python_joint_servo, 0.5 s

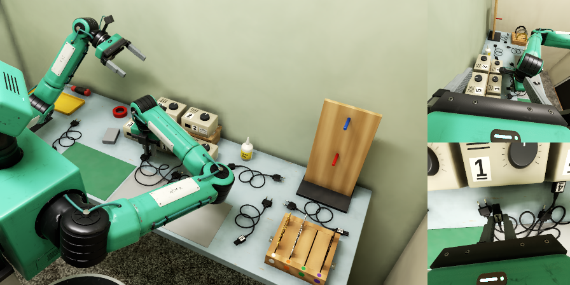R joints 75 12 -79 97 -105 99 63, 527 51 54, 2 1 -100, 33 -94 0, 19. L joints 56 36 -15 101 -81 89 -27, 608 194 328, 21 -86 -46, -98 -22 -2, 110. Torso joints 567. Base. Camera -150 -793 1069, 58 46 -67, 64 -77 2
right.servo_j([1.314, 0.205, -1.379, 1.694, -1.827, 1.723, 1.103])
right.gripper.move(0.019)
left.servo_j([0.979, 0.626, -0.260, 1.769, -1.412, 1.552, -0.474])
left.gripper.move(0.110)
torso.move(0.567)
base.move(0.000, 0.000, 0.000)

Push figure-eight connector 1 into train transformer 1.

right.servo_j([1.300, 0.149, -1.391, 1.575, -1.834, 1.719, 1.146])
right.gripper.move(0.000)
